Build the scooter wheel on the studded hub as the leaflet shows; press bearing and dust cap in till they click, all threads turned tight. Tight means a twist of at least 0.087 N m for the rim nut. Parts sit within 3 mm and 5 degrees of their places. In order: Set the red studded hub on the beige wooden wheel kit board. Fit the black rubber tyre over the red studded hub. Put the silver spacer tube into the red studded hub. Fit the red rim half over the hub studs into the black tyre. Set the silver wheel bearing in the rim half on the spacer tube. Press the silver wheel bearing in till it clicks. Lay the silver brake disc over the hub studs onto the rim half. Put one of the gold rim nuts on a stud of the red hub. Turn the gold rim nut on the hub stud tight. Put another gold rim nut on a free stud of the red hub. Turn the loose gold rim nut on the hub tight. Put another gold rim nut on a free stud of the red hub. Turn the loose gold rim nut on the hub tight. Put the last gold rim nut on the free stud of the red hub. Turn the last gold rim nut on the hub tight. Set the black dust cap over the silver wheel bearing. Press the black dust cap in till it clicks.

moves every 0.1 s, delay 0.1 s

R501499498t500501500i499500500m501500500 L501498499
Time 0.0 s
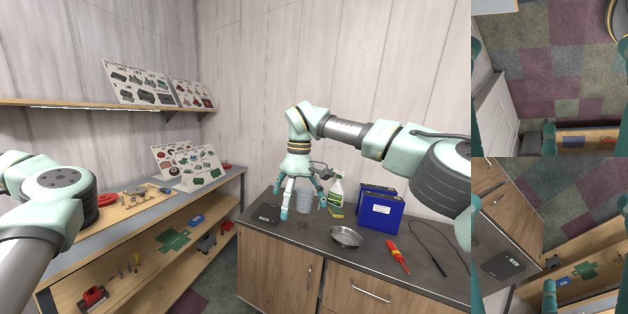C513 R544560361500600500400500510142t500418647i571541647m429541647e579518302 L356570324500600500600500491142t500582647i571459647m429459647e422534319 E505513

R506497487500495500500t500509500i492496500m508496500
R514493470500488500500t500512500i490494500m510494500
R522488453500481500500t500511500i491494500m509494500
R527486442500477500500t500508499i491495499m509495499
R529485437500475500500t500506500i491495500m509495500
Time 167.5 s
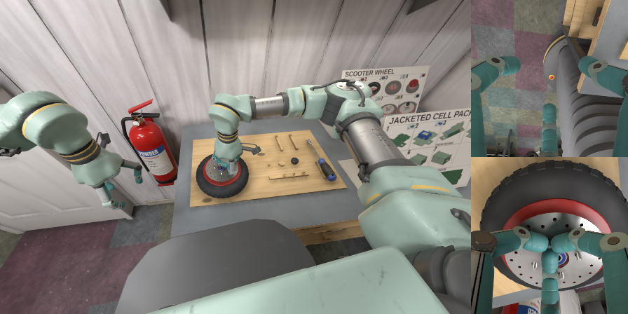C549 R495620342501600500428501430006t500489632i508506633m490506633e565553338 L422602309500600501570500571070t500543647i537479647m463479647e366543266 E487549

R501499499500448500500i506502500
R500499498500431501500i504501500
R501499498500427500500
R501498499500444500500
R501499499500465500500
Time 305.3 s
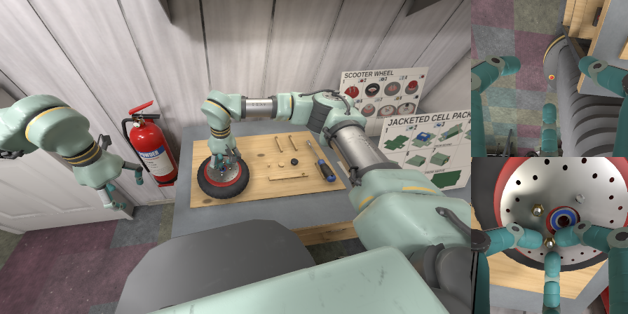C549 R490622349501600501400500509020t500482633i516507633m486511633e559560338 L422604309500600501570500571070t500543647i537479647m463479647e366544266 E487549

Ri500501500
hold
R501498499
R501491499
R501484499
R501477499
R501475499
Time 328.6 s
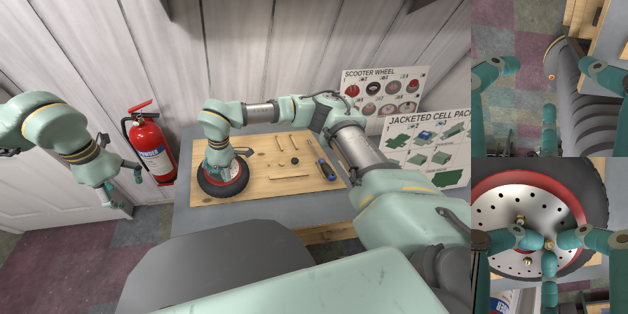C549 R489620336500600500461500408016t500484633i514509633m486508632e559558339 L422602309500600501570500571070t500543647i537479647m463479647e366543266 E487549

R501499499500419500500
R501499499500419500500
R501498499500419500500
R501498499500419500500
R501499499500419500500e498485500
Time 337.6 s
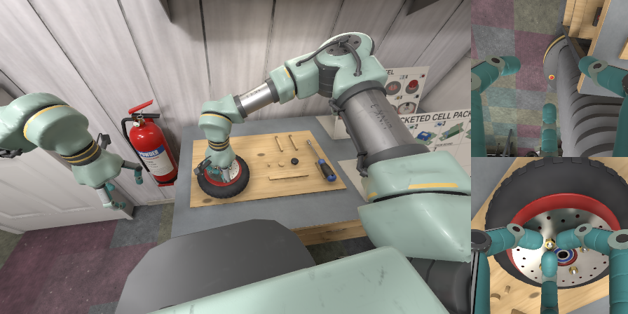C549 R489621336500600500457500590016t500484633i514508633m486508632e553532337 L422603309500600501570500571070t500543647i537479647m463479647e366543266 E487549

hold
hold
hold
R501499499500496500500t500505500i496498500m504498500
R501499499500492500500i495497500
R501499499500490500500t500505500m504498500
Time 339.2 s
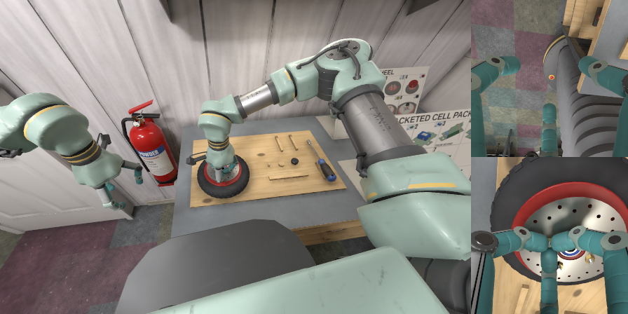C549 R489621336500600500521500598004t500490633i509505633m491505633e554535338 L422603309500600501570500571070t500543647i537479647m463479647e366543266 E487549

R502499499500582501500t500505497i493496496m506497496
R502500499500582501500
R502499499501582500500t500506496i492496495m507497495
R502500499500582500500t500507496i492495494m508496494
R502500499500581500500
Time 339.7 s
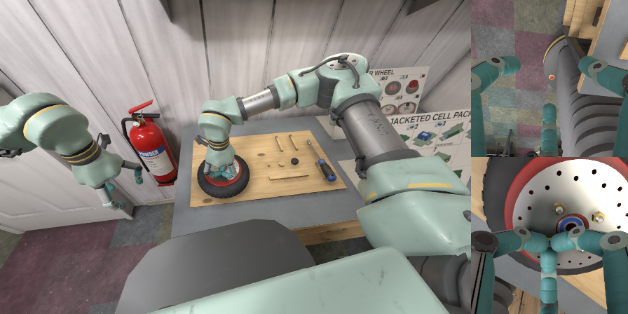C549 R489621335500600500595500531004t500490633i509505633m491505632e557541338 L422603309500600501570500571070t500543647i537479647m463479647e366543266 E487549

R502500499500581500500t500508495i490494493m510496493
R502500499500581500500
R502500499500582500500t500509494i489494492m511495492
R502500499500582500500i488493491m512494491
R502500499500582500500
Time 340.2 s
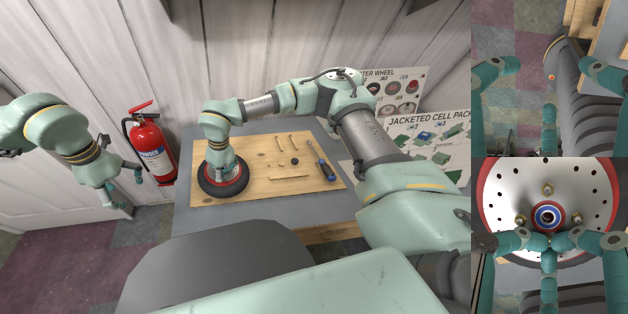C549 R489621336500600500575500434004t500490633i509505633m491505633e558548339 L422603309500600501570500571070t500543647i537479647m463479647e366543266 E487549

R502499499500582500500t500510493i487492490m513494490
R502499499500582500500t500511492i487492489m514493489
R502500499500582500500
R502500499500581500500
R502499499500581500500e500529497
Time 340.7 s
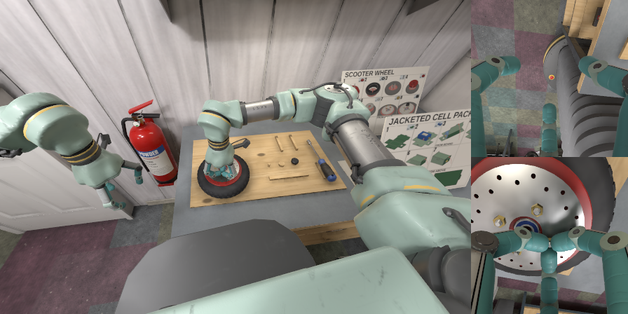C549 R489621336500600500469500405004t500490633i509505633m491505633e559558339 L422603309500600500570500571070t500543647i537479647m463479647e366543266 E487549

R502499499500581500500
R502499499500578500500
R502499499500559500500
hold
hold
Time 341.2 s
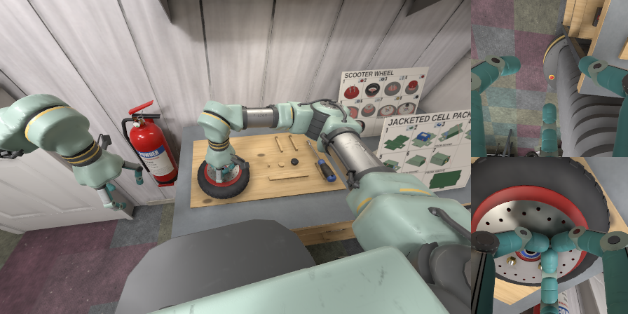C549 R489622336500600500406500465004t500491633i509506633m491505633e559566338 L422603309500600501570500571070t500543647i537479647m463479647e366543266 E487549

Rt500509493i488492490m513493490
Rt500510492i487491489m514493488
hold
R501499499501501500500t500507495i491494493m509495493
R501499499501506500500t500502499i497498498m503498498
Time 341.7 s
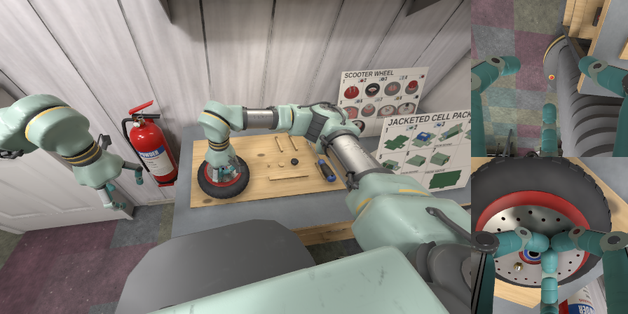C549 R489622336500600500402500478004t500491633i509506633m491505633e559568337 L422603309500600501570500571070t500543647i537479647m463479647e366543266 E487549

R501499499500509500500t500499500i501500500m499500500
R501500499500504500500t500498500i502501500m498501500
R501500499500493500500t500496500i503502500m497502500
R501499499500470500500t500495500i504503500m496503500
R501499499500448500500t500495500i504502500m496503500
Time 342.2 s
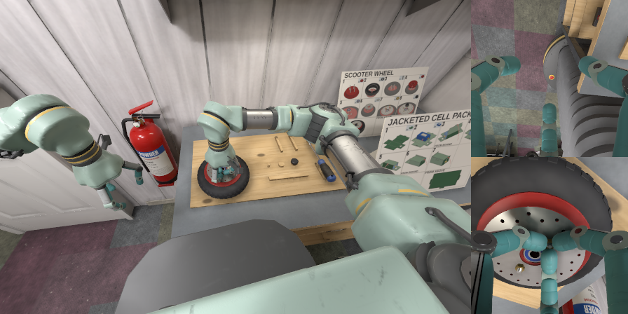C549 R489622335500600500402500480009t500488633i511507633m489506632e559568337 L422603309500600501570500571070t500543647i537479647m463479647e366543266 E487549

R501499499500432500500
R501499499500424500500
R501498500500421500500
R501499500500419500500
R501499500500419500500
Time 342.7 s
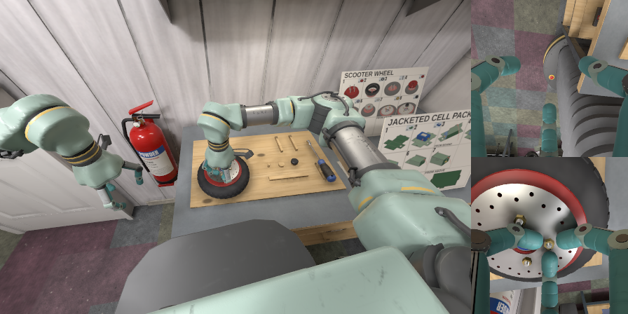C549 R489622336500600500461501408017t500484633i514508633m486508633e559559339 L422603309500600501570500571070t500543647i537479647m463479647e366543266 E487549

R501499499499419500500
R501498499499419500500
R502498499500419500500
R502498499500418500500
R502499499500418500500
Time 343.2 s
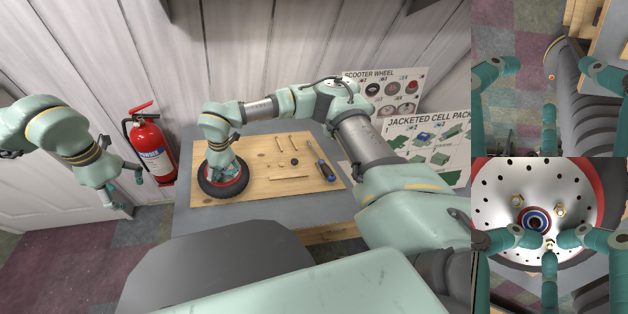C549 R489622336500600500551500414017t500484633i514508633m486508633e558552339 L422603309500600501570500571070t500543647i537479647m463479647e366543266 E487549

R501499499500418500500
R501499499500419500500
R501499499500419500500
R501499499499419500500i500499500
R501499499499419500500
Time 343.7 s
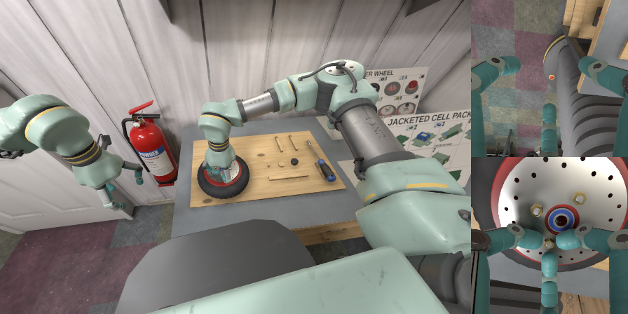C549 R489622336500600500599500512017t500484633i514508633m486508633e556543339 L422603309500600501570500571070t500543647i537479647m463479647e366543266 E487549

R501498499500419500500
R502499499500418500500t500501500
R501498499500418500500
R501499499500418500500
R501499499500419500500
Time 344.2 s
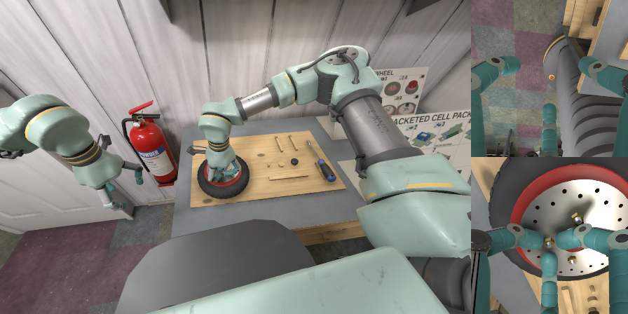C549 R489622336500600500548500588016t500484633i514508633m486508633e555538338 L422603309500600501570500571070t500543647i537479647m463479647e366543266 E487549

R501499499500419500500
R501499499500422500500
R501499499500442500500
R502499499500464500500m501500500
hold
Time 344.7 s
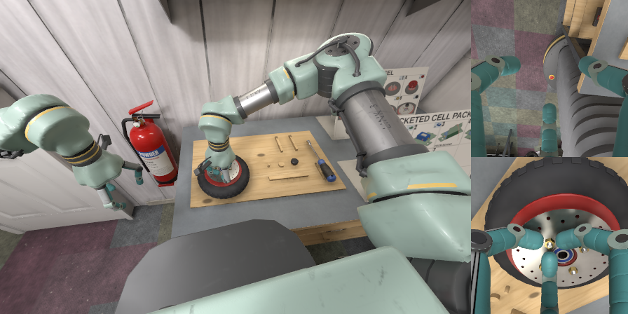C549 R489622336500600501457499590016t500484633i514508633m486508633e553533337 L422603309500600501570500571070t500543647i537479647m463479647e366543266 E487549

hold
hold
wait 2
R501499499500497500500t500504500i496498500m503498500
R501499499500493500500t500505500i495497500m504497500
R501499499500490500500t500505500m504497500
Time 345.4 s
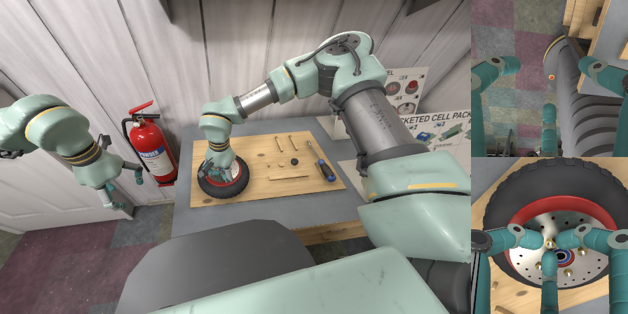C549 R489622335500600500448500586014t500485633i513508633m487508633e553532337 L422603309500600501570500571070t500543647i537479647m463479647e366543266 E487549

R501498499500490500500t500505500i495497500m504498500
R501499499500499500500t500505499i500500499m504498500
R501499499500512500500t500501499i498499498m501500499
R501500500500534500500t500503497i494497495m505497496
R501500500500554500500
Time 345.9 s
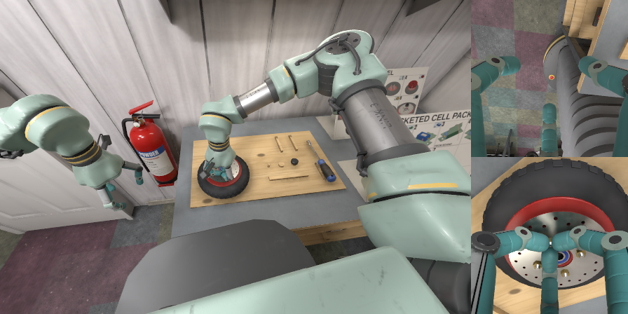C549 R489621336500600500443500582005t500491633i510506633m491506633e553532337 L422603309500600501570500571070t500543647i537479647m463479647e366543266 E487549

R501499500500569500500t500504497i493496496
R501499499500577500500t500505497m506497496
R502499499500580500500i493496496m507497496
R502499499501581501500t500506496i492495495m508496495e508520503
R502499499501581500500i492495494m509496494
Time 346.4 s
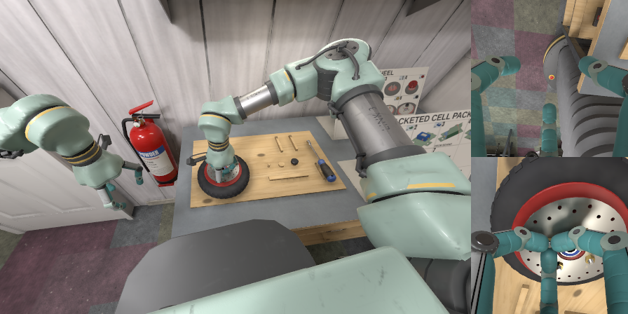C549 R489622336501600500521500598004t500490633i509505633m491505633e554535338 L422603309500600501570500571070t500543647i537479647m463479647e366543266 E487549

R502500499501582500500t500507495i491495493m509496493
R502499499500582500500i490494493m510495493
R502499499500582501500t500508494i490494492m511495492
R502499499500581501500t500509494i489493492m511494491
R501499499500581500500t500509493i488493491m512494490
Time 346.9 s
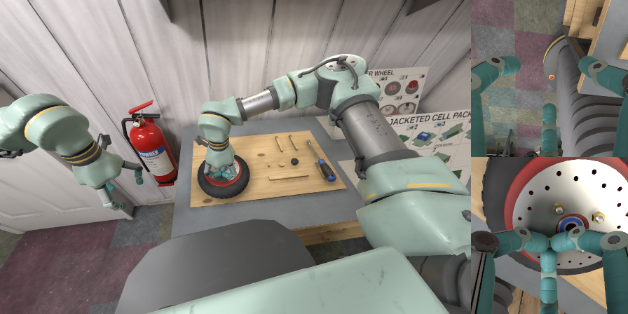C549 R489621335500600500595500531004t500490633i509505633m491504633e557542339 L422603309500600500570500571070t500543647i537479647m463479647e366543266 E487549

R501499499500581500500
R501499499500582500500t500510493i487492490m514493489
R502499499501582500500t500511492i486492489m514493488
R502499499501582500500
R502499499500582500500
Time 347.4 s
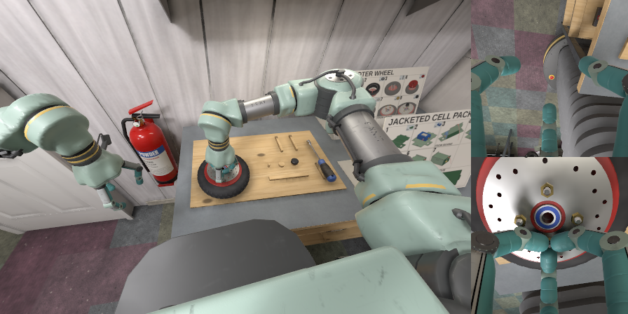C549 R489621335500600500575500433004t500490633i509505633m491504633e558549339 L422603309500600501570500571070t500543647i537479647m463479647e366543266 E487549

R501499499500581500500
R501499499500581500500
R501499499500581500500
R501499499500582500500
R501499499500582500500
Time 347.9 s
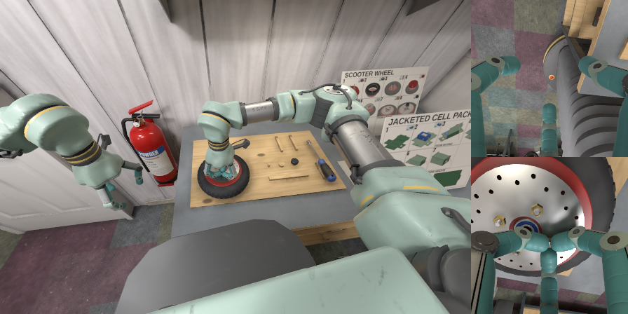C549 R489621335500600500480500402004t500490633i509505633m491505633e559557339 L422603309500600501570500571070t500543647i537479647m463479647e366543266 E487549

R501499499501582500500
R501499499501578500500
R501499499501558500500
R501499499500535501500
hold
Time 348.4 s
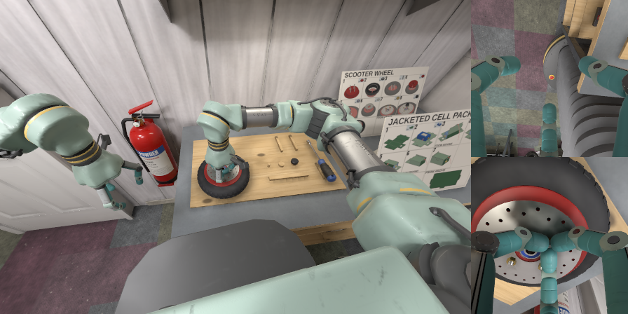C549 R489621336501600500406501465004t500490633i509505633m491505633e559565338 L422603309500600501570500571070t500543647i537479647m463479647e366543266 E487549

Rt500508495i491494493m511495492
hold
Rt500508494
R501499499500501500500t500506496i493495495m508496494
R501499499500506500500t500502498i497498498m503499498
R501499499500509500500t500499500i501500500m499500500
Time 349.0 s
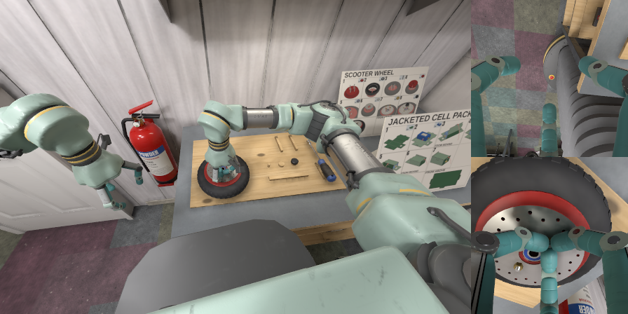C549 R489621336500600500402500478004t500490633i509505633m491505633e559567338 L422603309500600501570500571070t500543647i537479647m463479647e366543266 E487549

R501499499500504500500t500498500i502501500m498501500
R501499499500493500500t500496500i503502500m497502500
R501499499500470500500t500495500i504503500m496503500
R501499499500448500500t500495500i504502500m496503500
R501499499500432500500m496503500
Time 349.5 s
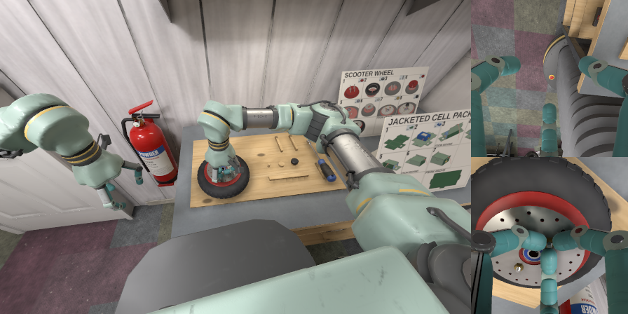C549 R489621335500600500403500476010t500487633i511507633m489506633e559566338 L422603309500600501570500571070t500543647i537479647m463479647e366543266 E487549

R501499499500424500500m498501500
R502499499500421500500t500500499i500500499
R502499499500419500500m501500500
R501498500500419500500
R501498499500418500500
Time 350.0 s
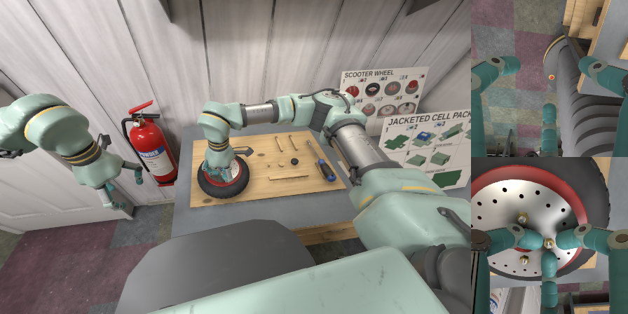C549 R489622335500600500461500408016t500484633i514508633m485508633e559558339 L422603309500600501570500571070t500543647i537479647m463479647e366543266 E487549

R501499499500419500500
R501499499500419500500
R502499499500419500500
R501499499500418500500
R501499499499418500500
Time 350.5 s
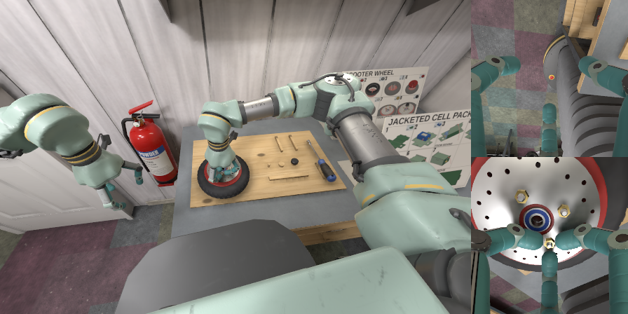C549 R489621336500600500560500420016t500484632i514508632m486508633e558549339 L422603309500600501570500571070t500543647i537479647m463479647e366543266 E487549

R501499499500418500500
R501498500500419500500
R501499499500419500500
R501499499500419500500
R502499499499419500500
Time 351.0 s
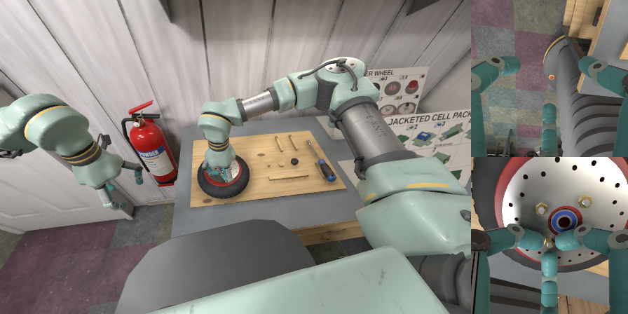C549 R489621336500600501599500512015t500484632i513508632m486508633e556542339 L422603309500600501570500571070t500543647i537479647m463479647e366543266 E487549

R502498499500418500500
R502499499500418500500
R501498499500418500500
R501499499500419500500
R501499499500419500500
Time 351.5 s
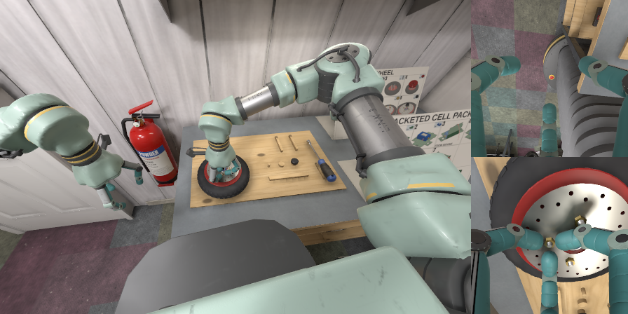C549 R489621335500600501529499596015t500484632i513508632m486508633e554535338 L422603309500600501570500571070t500543647i537479647m463479647e366543266 E487549

R501499500500423500500
R501499500500442500500
R501499500500464500500
hold
hold
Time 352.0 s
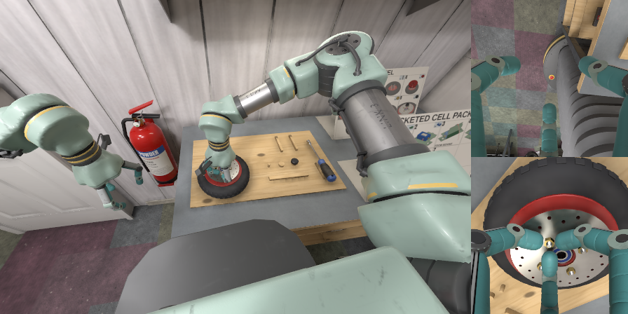C549 R489621336500600501454499589015t500484632i513508632m486508633e553532337 L422603309500600501570500571070t500543647i537479647m463479647e366543266 E487549

hold
hold
hold
R501499499500496500500t500504500i497498500m503498500
R501499499500493500500t500505500m504497500
R501499499500490500500i496498500m504497500
